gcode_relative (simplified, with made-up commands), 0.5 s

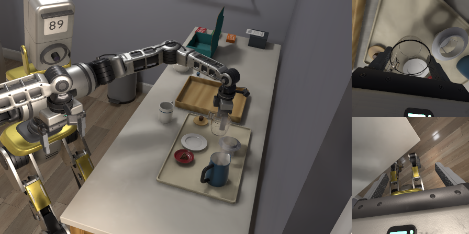R 317 -127 272, 0 0 -100, 0 -100 0, 110. L 445 525 103, 0 1 -100, 69 -72 -1, 83. Base. Camera 1074 -564 1005, -50 63 -59, 73 68 10

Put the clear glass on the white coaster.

T2 G91 G1 X-35.9 Y-92.2 Z-1.7 A-0.5 B0.1 C7.1 S73.1
